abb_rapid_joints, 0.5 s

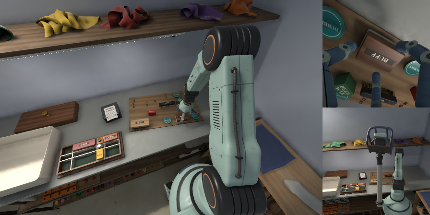R joints 15 39 115 3 21 -99, 429 -116 61, 1 0 -100, 15 99 0, 78, tips 0 -47 146, 40 23 146, -41 23 147. Torso joints 321. Base. Head -19 53. Camera 39 186 765, 57 -19 -80, -32 -95 0
MoveAbsJ [14.9,38.9,115.2,3.2,21.5,-99.2], vmax, fine, tool0;
g_MoveTo 77.7;
Set_thumb [0.0,-47.1,146.5];
Set_index [40.2,23.4,146.4];
Set_middle [-40.6,23.4,146.6];
Set_torso [321.2];
Set_base [0.0,0.0,0.0];
Set_head [-18.5,52.8];

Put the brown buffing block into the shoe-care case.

MoveAbsJ [14.9,40.6,115.0,3.3,19.8,-99.3], vmax, fine, tool0;
g_MoveTo 71.1;
Set_thumb [0.0,-42.1,146.5];
Set_index [36.2,20.4,146.4];
Set_middle [-36.6,21.4,146.6];
